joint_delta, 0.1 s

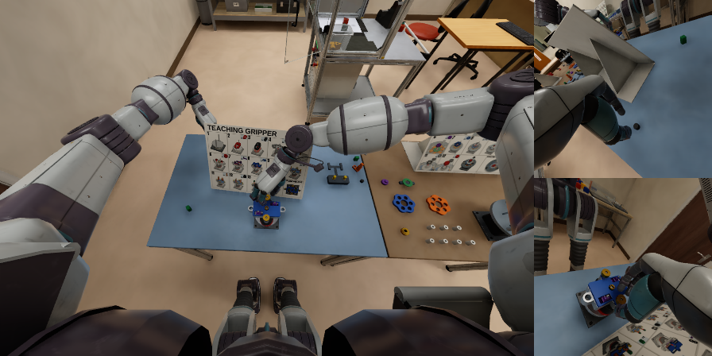R joints 89 40 -114 117 113 -42 -71, 375 -3 129, -6 9 -99, -58 81 11, 29, tips 21 33 153, 34 82 154, 9 82 155. L joints 69 28 -67 43 98 -98 -122, 727 276 71, 0 -1 -100, 68 73 -1, 15, tips 21 -33 153, 23 -83 155, 9 -54 93. Torso joints 565. Base. Head 0 60. Camera 99 -1 748, 50 0 -87, 0 -100 0

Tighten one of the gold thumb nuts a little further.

R499471512471537425410499t500500500i500500500m500500500 L501501500502500500501499t500500500i500501500m500500500 B500500500
